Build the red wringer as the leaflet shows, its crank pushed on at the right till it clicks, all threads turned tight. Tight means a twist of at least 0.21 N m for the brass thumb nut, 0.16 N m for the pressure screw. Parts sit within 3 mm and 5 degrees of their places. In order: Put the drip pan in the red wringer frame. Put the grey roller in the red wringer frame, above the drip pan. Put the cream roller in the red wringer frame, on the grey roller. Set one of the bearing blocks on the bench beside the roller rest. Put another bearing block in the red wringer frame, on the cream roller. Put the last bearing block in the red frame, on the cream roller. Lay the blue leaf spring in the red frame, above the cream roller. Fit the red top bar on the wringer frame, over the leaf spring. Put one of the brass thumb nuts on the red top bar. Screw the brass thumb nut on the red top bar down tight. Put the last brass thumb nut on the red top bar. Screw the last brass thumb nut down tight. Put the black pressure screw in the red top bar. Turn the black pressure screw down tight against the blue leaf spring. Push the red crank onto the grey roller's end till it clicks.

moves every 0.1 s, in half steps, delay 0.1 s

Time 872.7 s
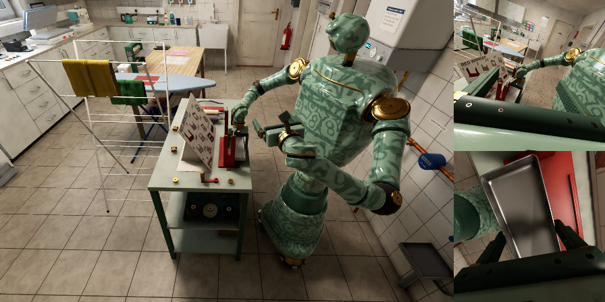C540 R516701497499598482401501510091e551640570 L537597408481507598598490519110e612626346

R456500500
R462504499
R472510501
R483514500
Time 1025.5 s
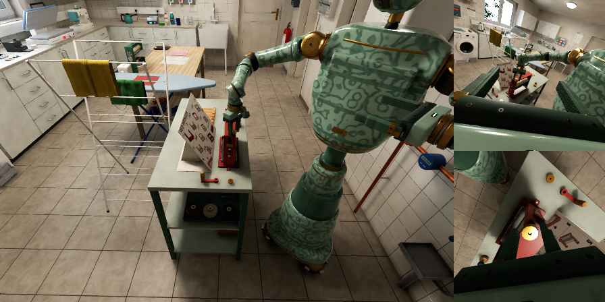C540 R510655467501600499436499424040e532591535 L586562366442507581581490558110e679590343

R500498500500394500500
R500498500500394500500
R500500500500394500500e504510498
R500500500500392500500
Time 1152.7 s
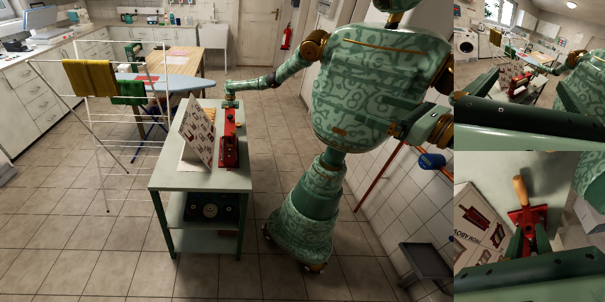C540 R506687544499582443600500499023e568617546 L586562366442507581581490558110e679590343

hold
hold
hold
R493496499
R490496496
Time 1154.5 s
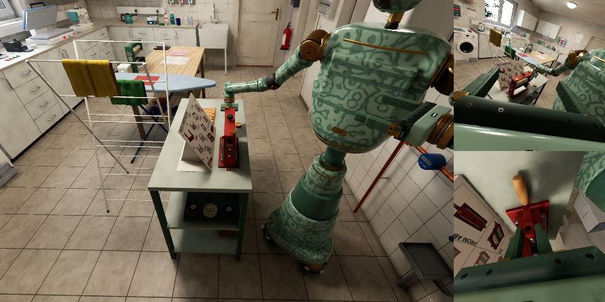C540 R504688540499582443600499498023e567619544 L586562366442507581581490558110e679590343

R500498489e504506496
hold
hold
R500500500
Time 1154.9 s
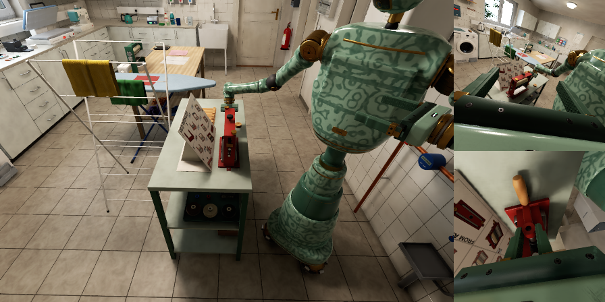C540 R504687539499582443600499498023e568620543 L586562366442507581581490558110e679590343

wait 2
R500500497
R500500492
R500498486
R500498480
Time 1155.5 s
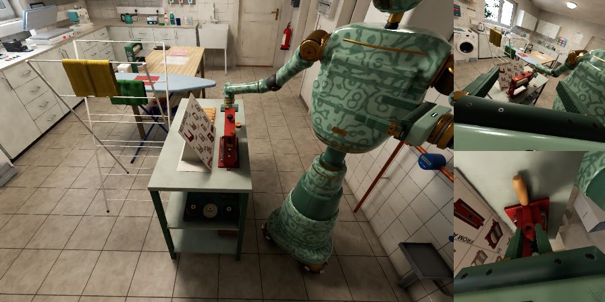C540 R504687538499582443600499498023e568620543 L586562366442507581581490558110e679590343

R500498480
R499498477499500501500
R499498475
R501498473
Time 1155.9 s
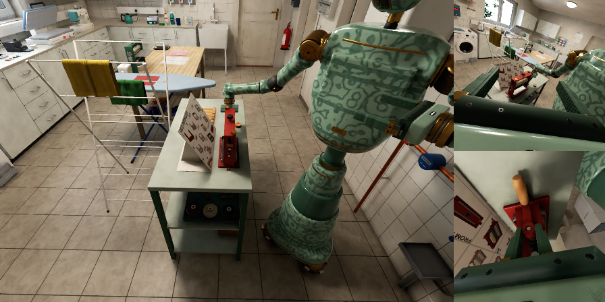C540 R504687536499583444600499498024e570621542 L586562367443507582581490558110e679590343

hold
R498498479
hold
hold
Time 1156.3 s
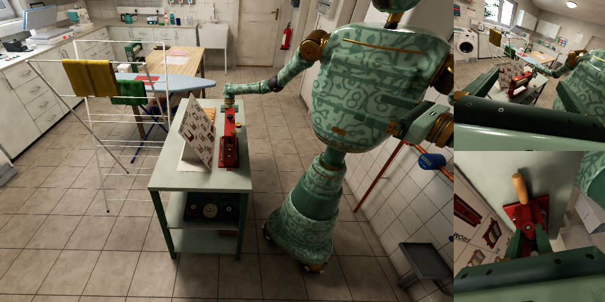C540 R504687535499583445600499498023e571622542 L586562367442507581581490558110e679590343

R498498484
R498498490
R497498497
R499498501
R499498501
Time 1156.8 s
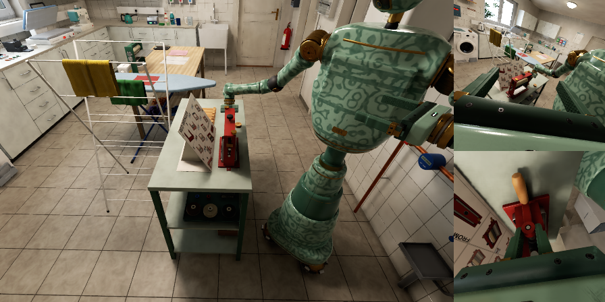C540 R504687535499583444600499498023e570621542 L586562366442507581581490558110e679590343

hold
hold
R497498500499500501527
hold
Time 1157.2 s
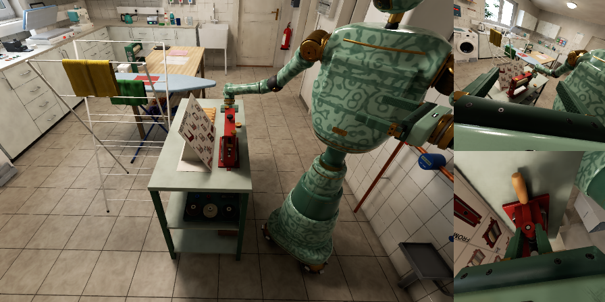C540 R504687535499582443600499498023e569621542 L586562366442507581581490558110e679590343

hold
R501500501
R502498504
R500486511
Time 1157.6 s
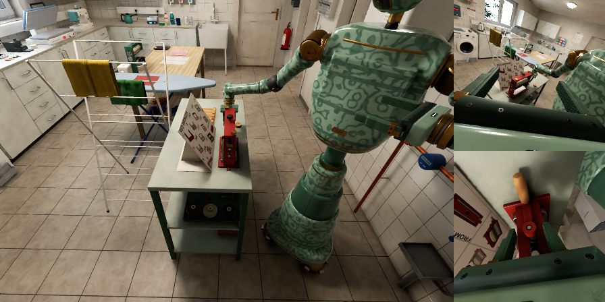C540 R504687536499582443600500498050e569621542 L586562366442507581581490558110e679590343

R499470521
R501450534
R501436545
R501430551
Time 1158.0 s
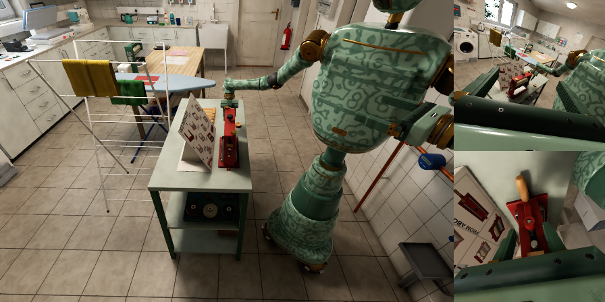C540 R504679541499582443600500498050e570619546 L586562366442507581581490558110e679590343

R500432550
R498444540
R499460527
R500478514
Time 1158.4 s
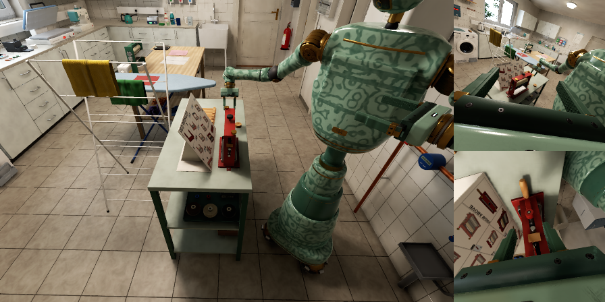C540 R504666550499582443600500498050e571611554 L586562366442507581581490558110e679590343

hold
hold
R500500500
hold
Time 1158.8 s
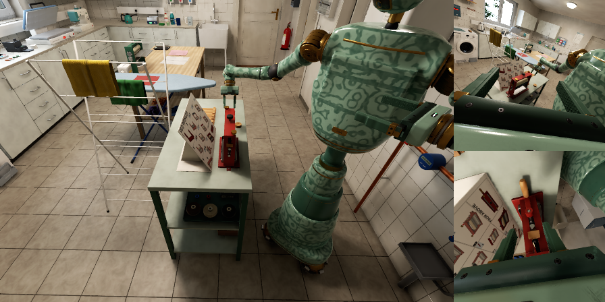C540 R504664551499582443600500498050e571610555 L586562366442507581581490558110e679590343

hold
hold
hold
hold
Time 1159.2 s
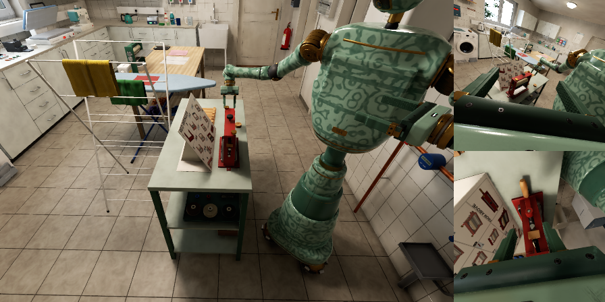C540 R504664551499582443600500498050e571610555 L586562366442507581581490558110e679590343

hold
hold
hold
hold
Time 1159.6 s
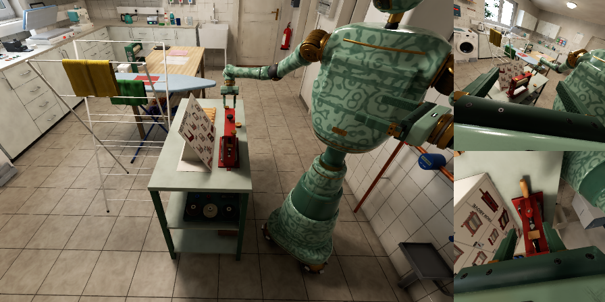C540 R504664551499582443600500498050e571610555 L586562366442507581581490558110e679590343

done
